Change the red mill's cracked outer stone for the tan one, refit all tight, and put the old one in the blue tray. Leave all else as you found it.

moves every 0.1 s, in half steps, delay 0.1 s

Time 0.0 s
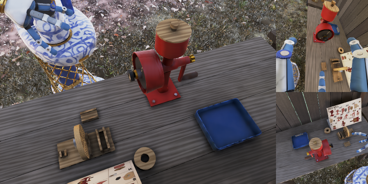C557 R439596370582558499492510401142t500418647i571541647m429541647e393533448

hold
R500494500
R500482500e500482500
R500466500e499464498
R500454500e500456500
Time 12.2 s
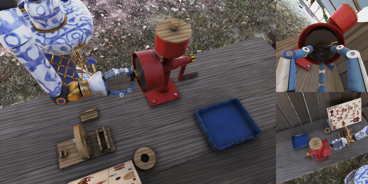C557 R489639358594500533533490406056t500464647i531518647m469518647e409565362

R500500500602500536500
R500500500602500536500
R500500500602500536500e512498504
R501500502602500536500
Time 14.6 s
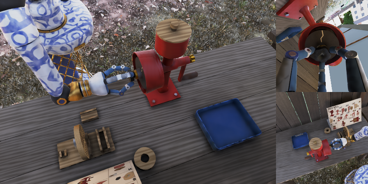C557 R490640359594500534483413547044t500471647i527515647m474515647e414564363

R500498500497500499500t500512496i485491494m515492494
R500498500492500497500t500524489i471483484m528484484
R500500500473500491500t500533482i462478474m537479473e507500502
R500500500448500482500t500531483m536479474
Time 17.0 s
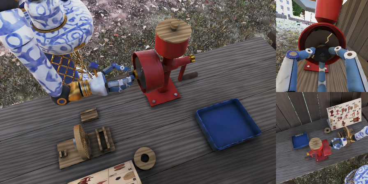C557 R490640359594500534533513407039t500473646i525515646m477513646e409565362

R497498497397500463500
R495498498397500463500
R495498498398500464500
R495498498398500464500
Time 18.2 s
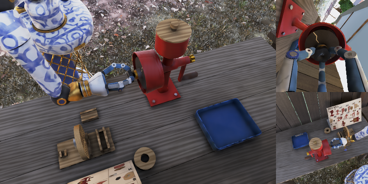C557 R490640358594500534498400505039t500472646i525514646m477514646e407566361

Rt500516494i481486491m520489491
Rt500501500i499500500m501500500
R496498500503500501500t500499500i501500500m499500500
R496500500t500499500i501501500m499501500
R496500501503500501500t500499499i501501499m499501499
R498500501507500502500t500498499i501501499m499501499
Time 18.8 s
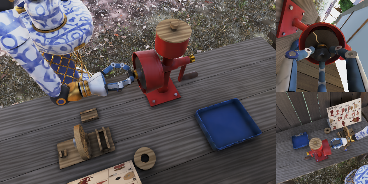C557 R489640358594500534498400504045t500470646i527516646m475515647e407566361

R500500500528500511500t500494500i504502500m494503500
R500500500552500518500m494503500
R500498500577500526500
R500498500594500532500
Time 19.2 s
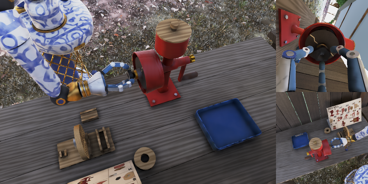C557 R489640358594500534511406468055t500464646i530518646m469518646e407566361

R500500500600500536500
R501500502603500537500
R500500500603500537500
R500500500602502536500
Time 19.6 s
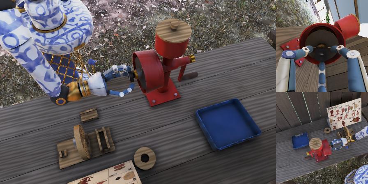C557 R489640359594500534530451418056t500464646i531518646m468518646e408565362

R502498499602502536500e512498504
R502498499604500535500
R501500502602500536500
R498500501602500536500
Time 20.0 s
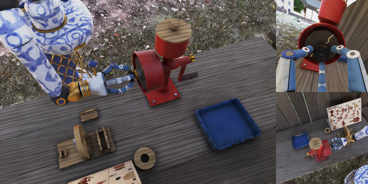C557 R489640358594500534532530410056t500464646i531518646m468518646e410565362

R500500500602500536500
R502500499604500537500
R500498500603502537500
R501498502602502536500
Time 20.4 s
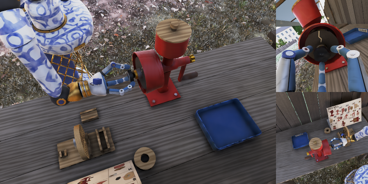C557 R489640358594500534511594468056t500464646i531518646m468518646e411565363

R501500502602500536500e511500502
R500500500602500536500
R500500500603500537500
R500500500603500537500
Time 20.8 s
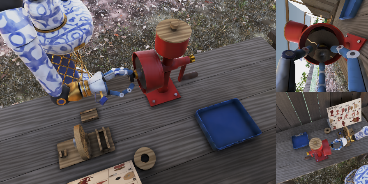C557 R489640358594500534488593534056t500464646i531518646m468518646e412565363

R500500500602500536500
R500498500602502536500
R500498500602502536500
R500500500603500537500
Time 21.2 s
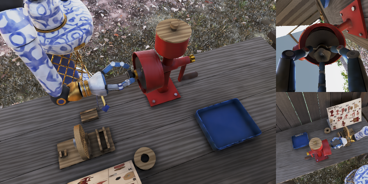C557 R489640358594500533468528591056t500464646i531518646m468518646e413564363

R500500500602500536500e510500503
R500498500602500536500
R500500500602500536500
R500500500600500536500t500502500i498499500m502499500
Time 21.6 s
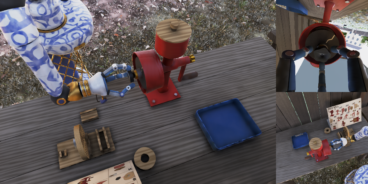C557 R489640358594500534471449581056t500464646i531518646m468518646e414564363

R500500500585500531500t500504500i496498500m503498500
R500500500565500524500t500504500
R500500500537500511500t500504500i496498500m503498500
Rt500504500i496498500m503498500
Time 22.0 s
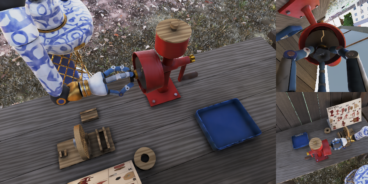C557 R489640358594500534483414548049t500467646i528516646m471517646e414564364

R500498500500500500500t500504500m503498500
Rt500501500i501500500m503498500
R500500500497500499500t500499500m503498500
R500500500492500497500m503498501
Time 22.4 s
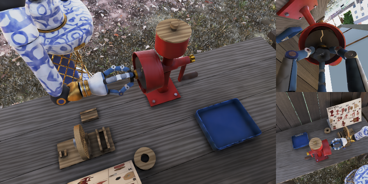C557 R489640358594500534483413546045t500469647i526515646m474515646e414564363

R500498500473500491500t500506498i493496498m506497498
R500500500448500482500t500519493i478487490m521488490
R500500500423500474500t500529487i466480479m533482479e503500501
R500500500406500468500t500531485i464478475m536480475
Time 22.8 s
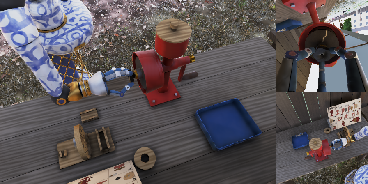C557 R490640358594500534473438574040t500472646i524516646m476513646e414564363

R498500501400500464500i465477475m536481475
R498500501397500463500t500529485
R497500499398500464500m536482476
R497500499398500464500i466476476
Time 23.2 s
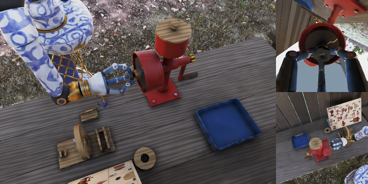C557 R490640359594500534466504594039t500472646i523516645m476512645e413564363

R497500499398500464500e502502499
R497500499396500463500
R497500499396500463500
R497500499397500463500
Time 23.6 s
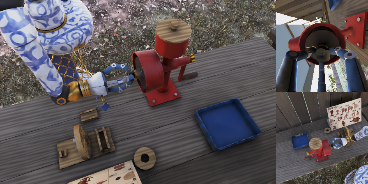C557 R489640359594500534481582554039t500473645i523516646m476513646e413564363

R497500499398500464500
R497500497396500465500
R497500497396500465500
R497500497398500464500i466475475m536482476e500500500
